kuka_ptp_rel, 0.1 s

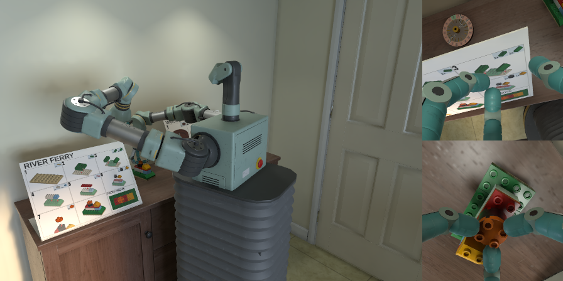R joints 92 14 -109 46 -99 89 -86, 659 -147 71, 2 6 -100, -1 -100 -6, 26, tips 0 -23 131, 19 10 131, -18 9 131. L joints 116 35 -90 113 -124 100 -44, 523 110 326, 49 -11 -86, -8 -99 8, 31, tips 0 48 147, 10 -6 146, -9 -5 147. Torso joints 334. Base. Camera -530 969 728, 52 -79 -32, -83 -55 1

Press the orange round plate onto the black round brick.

R: PTP_REL {A1 0.54, A2 -0.08, A3 -0.07, A4 -0.22, A5 0.13, A6 0.66, A7 -0.45}
R: GRIP(10.8)
L: PTP_REL {A1 -0.04, A2 -0.03, A3 -0.02, A4 -0.12, A5 0.01, A6 -0.04, A7 -0.07}
L: GRIP(30.5)
